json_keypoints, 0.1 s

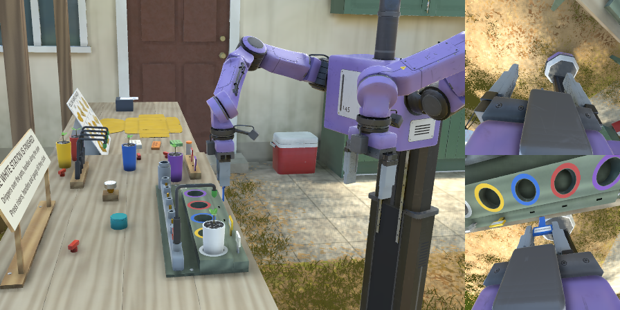R 563 -80 145, -3 0 -100, -35 -94 1, 39. L 472 382 259, 0 0 -100, 0 -100 0, 94. Base. Camera 1264 1130 626, -50 -82 -28, -86 51 2
{"right": {"points": [566.6, -79.8, 265.3, 572.9, -51.9, 145.1, 552.2, -107.3, 145.7]}, "left": {"points": [471.6, 381.9, 379.4, 471.8, 324.9, 259.4, 471.7, 438.9, 259.4]}, "base": [0.0, 0.0, 0.000]}

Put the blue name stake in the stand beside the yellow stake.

{"right": {"points": [573.6, -53.2, 231.2, 580.2, -26.7, 111.3, 561.3, -77.4, 111.2]}, "left": {"points": [471.5, 381.4, 379.6, 471.7, 324.2, 259.7, 471.5, 438.2, 259.5]}}
